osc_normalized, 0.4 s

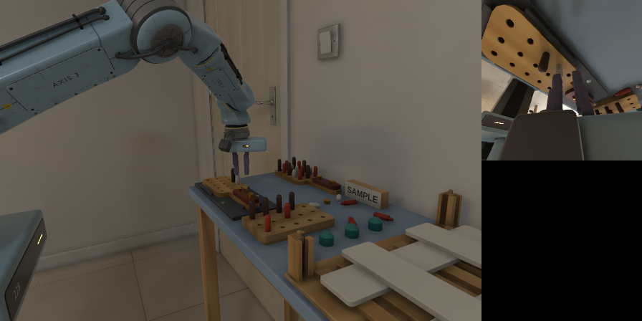R 649 187 63, 1 -1 -100, 88 -48 1, 15. Base. Camera 342 -554 278, 38 90 -23, 92 -40 -4

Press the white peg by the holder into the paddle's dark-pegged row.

[-0.008, 0.002, -0.105, 0.000, 0.000, 0.000, 0.57, 0.000, 0.000, 0.000]
